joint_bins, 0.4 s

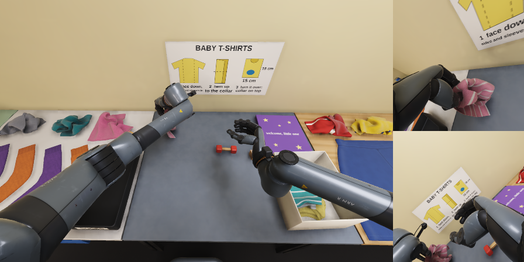R joints 11 69 -39 133 152 44 -7, 535 -136 301, 63 75 -17, 77 -64 1, 30, tips 17 23 123, 26 70 125, 6 70 125, -15 70 121. L joints 54 14 -48 51 8 -78 86, 741 142 182, 5 5 -100, -75 -66 -7, 0, tips 18 -45 120, 25 -62 125, 6 -62 125, -13 -55 121. Torso joints 776. Base. Head 0 49. Camera 129 0 748, 66 0 -75, 0 -100 0

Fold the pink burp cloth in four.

128 128 128 128 128 128 128 80 128 128 128 128 128 128 128 128 128 128 128 128 120 139 132 163 120 115 123 0 128 128 128 128 128 128 128 128 128 128 128 128 128 128 128 128 128 128
